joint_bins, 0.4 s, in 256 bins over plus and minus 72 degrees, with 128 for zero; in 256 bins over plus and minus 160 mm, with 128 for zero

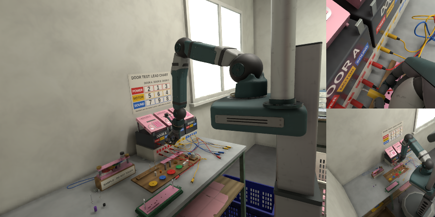R joints 17 60 113 -15 96, 542 -114 104, 52 47 -72, -10 -80 -59, 0, tips 17 36 106, 19 56 108, 7 45 62. Torso joints 824. Camera -76 733 527, 58 -79 -18, -81 -57 -10

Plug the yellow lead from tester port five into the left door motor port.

128 127 113 163 131 0 128 129 127 128 128 128 128 128 129 128
